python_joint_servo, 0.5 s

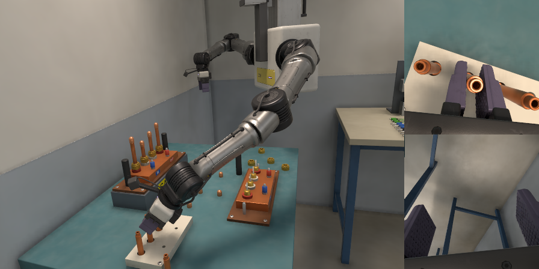R joints 5 102 -13 138 -87 76 -135, 309 -399 278, 0 0 -100, 0 -100 0, 94. L joints 60 49 -78 35 124 -40 122, 663 572 73, 61 -22 -76, -34 -94 0, 14. Torso joints 455. Base. Camera 605 1237 519, -15 -94 -30, -98 18 -8
right.servo_j([0.086, 1.785, -0.219, 2.401, -1.520, 1.326, -2.350])
right.gripper.move(0.094)
left.servo_j([1.054, 0.857, -1.359, 0.606, 2.169, -0.696, 2.125])
left.gripper.move(0.014)
torso.move(0.455)
base.move(0.000, 0.000, 0.000)

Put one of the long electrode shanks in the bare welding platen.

right.servo_j([0.085, 1.784, -0.217, 2.401, -1.521, 1.327, -2.350])
left.servo_j([1.107, 0.933, -1.381, 0.735, 2.117, -0.728, 2.192])
left.gripper.move(0.000)
